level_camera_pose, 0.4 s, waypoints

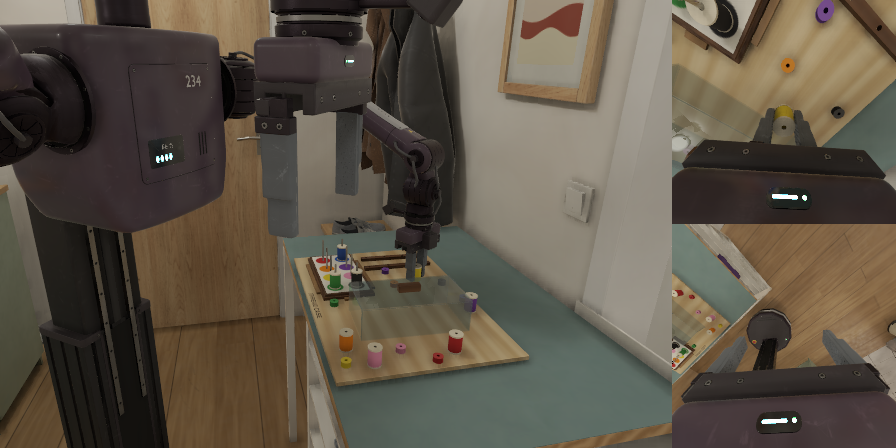R -13 109 368, 0 100 0, -40 0 -92, 110. L 196 487 1017, 0 100 0, 75 0 67, 27. Base. Camera 559, 0 34 94, 100 -1 0
R497527342500600500460500408110 L549622504500600500575500567027 B500500500

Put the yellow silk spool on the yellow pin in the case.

L515609515500600500575500567000
